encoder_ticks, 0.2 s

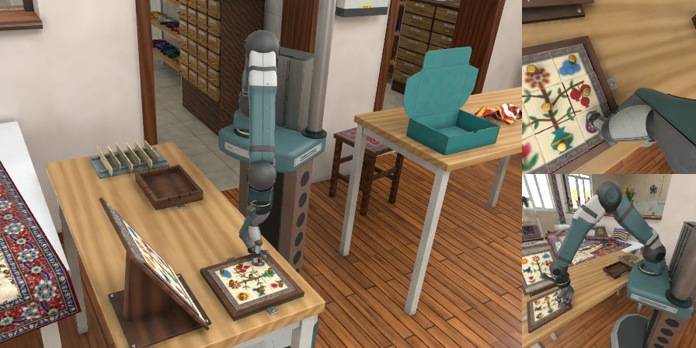R joints -38 39 106 35 128, 449 325 28, 0 60 -80, -1 -80 -60, 0, tips 50 52 115, 20 42 117, 5 41 112. Torso joints 630. Base. Camera 1399 936 864, -74 -49 -46, -58 82 5
1616,2493,3257,2447,3510,0,50,52,115,20,42,117,5,41,112,630,0,0,2048

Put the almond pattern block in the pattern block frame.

1616,2487,3260,2450,3510,0,50,52,115,20,43,118,5,41,112,630,0,0,2048
